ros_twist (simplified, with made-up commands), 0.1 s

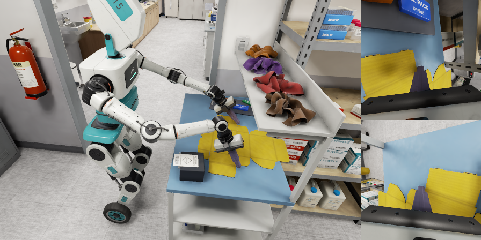R 734 -264 835, 47 -5 -88, -88 8 -47, 0. L 764 102 838, 67 -6 -74, 74 -6 67, 0. Base. Camera 521 -1020 1621, -9 81 -58, 99 13 2

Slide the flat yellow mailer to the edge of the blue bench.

right_twist: {linear: {x: -0.002, y: 0.064, z: 0.000}, angular: {x: 0.00, y: 0.13, z: 0.42}}
right_gripper: {position: 0.000}
left_twist: {linear: {x: -0.141, y: 0.064, z: -0.003}, angular: {x: -0.01, y: 0.60, z: 0.37}}
left_gripper: {position: 0.000}
cmd_vel: {linear: {x: 0.000, y: 0.000}, angular: {z: 0.00}}
